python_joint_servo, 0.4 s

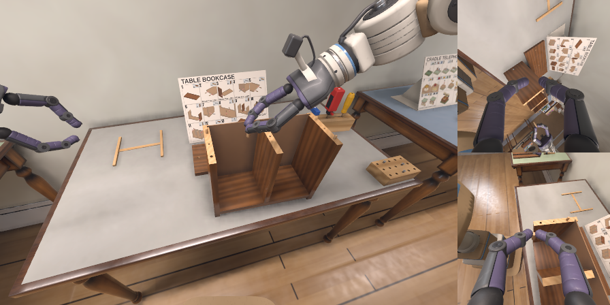R joints 100 33 -64 96 -71 29 168, 396 -44 382, -3 76 -65, 100 4 0, 3, tips 0 -10 146, 0 10 146. L joints 99 75 -54 120 -84 16 -44, 407 329 358, 52 -42 -74, 82 0 57, 16, tips 0 16 146, 0 -16 146. Torso joints 495. Base. Head 0 44. Camera 104 1 588, 72 0 -70, 0 -100 0
right.servo_j([1.740, 0.569, -1.111, 1.681, -1.236, 0.509, 2.935])
right.gripper.move(0.003)
right.move_thumb(0.000, -0.010, 0.146)
right.move_index(0.000, 0.010, 0.146)
left.servo_j([1.722, 1.305, -0.942, 2.101, -1.463, 0.287, -0.769])
left.gripper.move(0.016)
left.move_thumb(0.000, 0.016, 0.146)
left.move_index(0.000, -0.016, 0.146)
torso.move(0.495)
base.move(0.000, 0.000, 0.000)
head.move(-0.002, 0.767)

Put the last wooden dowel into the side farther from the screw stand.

right.servo_j([1.694, 0.359, -1.175, 1.542, -1.160, 0.398, 2.890])
right.gripper.move(0.000)
right.move_thumb(0.000, -0.003, 0.143)
right.move_index(0.000, 0.000, 0.142)
left.servo_j([1.723, 1.305, -0.941, 2.103, -1.463, 0.288, -0.766])
